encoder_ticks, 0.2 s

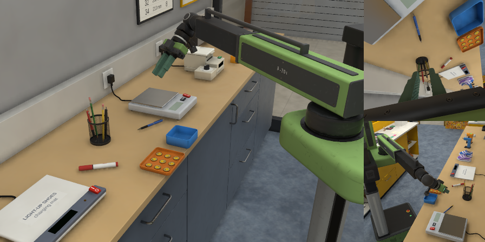R joints 85 280 44 -100 -101, 294 -735 224, 67 24 -71, -34 94 0, 24. Torso joints 805. Camera 748 723 785, -32 -83 -46, -93 36 0
3011,280,2550,907,904,24,805

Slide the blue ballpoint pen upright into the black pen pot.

3012,280,2550,907,904,24,777
